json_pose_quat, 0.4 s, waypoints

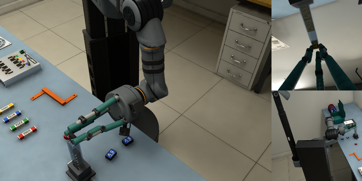R 571 -359 177, 32 -94 14, 85 22 -48, 24. Base. Camera 1013 -406 705, -66 32 -68, 44 90 0
{"arm": {"position": [0.571, -0.359, 0.177], "rotation": [0.486, 0.236, 0.613, -0.576], "gripper": 0.024}, "base": [0.000, 0.000, 0.000]}

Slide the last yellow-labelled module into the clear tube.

{"arm": {"position": [0.571, -0.359, 0.169], "rotation": [0.486, 0.235, 0.613, -0.576], "gripper": 0.040}}
